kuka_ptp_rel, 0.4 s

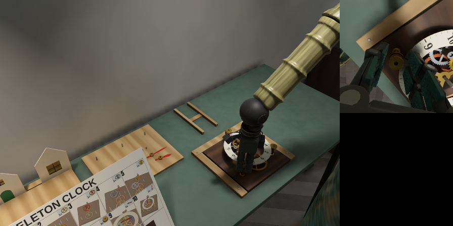R joints 113 41 32 127 -102 -46 -142, 541 -217 85, 0 0 -100, 68 -73 0, 38. Torso joints 826. Base. Camera 79 381 918, 65 -41 -64, -56 -83 -3

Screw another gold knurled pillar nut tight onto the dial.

PTP_REL {A1 0.61, A2 -0.62, A3 -0.97, A4 0.03, A5 0.34, A6 1.03, A7 -9.76}
GRIP(17.6)
